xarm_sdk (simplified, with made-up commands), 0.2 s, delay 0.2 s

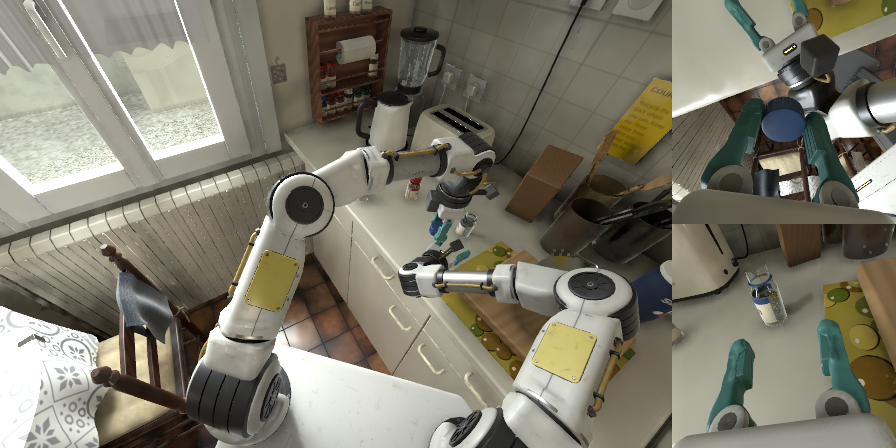R 540 -180 69, 81 -54 -21, -56 -83 0, 56. L 473 -104 209, 0 0 -100, -99 -15 1, 34. Camera 19 19 694, 63 17 -76, 26 -97 0
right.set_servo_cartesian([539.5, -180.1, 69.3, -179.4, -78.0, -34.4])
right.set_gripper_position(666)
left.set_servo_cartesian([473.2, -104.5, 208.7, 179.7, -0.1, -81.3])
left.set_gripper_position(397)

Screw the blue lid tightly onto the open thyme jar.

right.set_servo_cartesian([598.5, -186.8, 69.9, -179.1, -77.9, -42.7])
left.set_servo_cartesian([473.5, -104.5, 208.5, 179.8, -0.2, -81.4])
left.set_gripper_position(283)
